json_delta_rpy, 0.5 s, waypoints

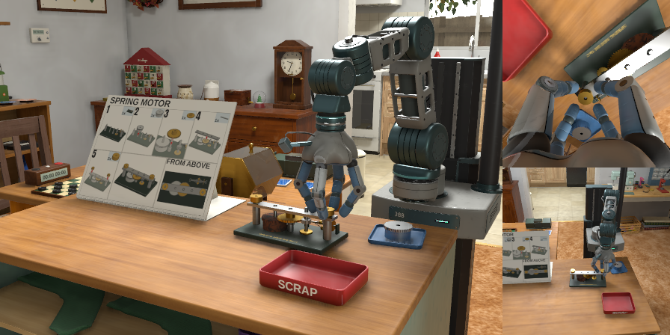R 572 -50 83, 0 0 -100, -100 -7 0, 44, tips 0 -31 158, 32 0 158, 0 32 158, -32 0 158. Base. Camera 1602 384 423, -84 -50 -23, -51 86 -1

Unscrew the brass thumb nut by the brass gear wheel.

{"arm": {"position": {"x": 2.1, "y": -0.1, "z": 0.4}, "grip": 0.15, "thumb": {"thumb_x": 0.0, "thumb_y": 11.7, "thumb_z": 0.0}, "index": {"index_x": -9.4, "index_y": 0.0, "index_z": 0.0}, "middle": {"middle_x": 0.0, "middle_y": -9.4, "middle_z": 0.0}, "ring": {"ring_x": 9.4, "ring_y": 0.0, "ring_z": 0.0}}}
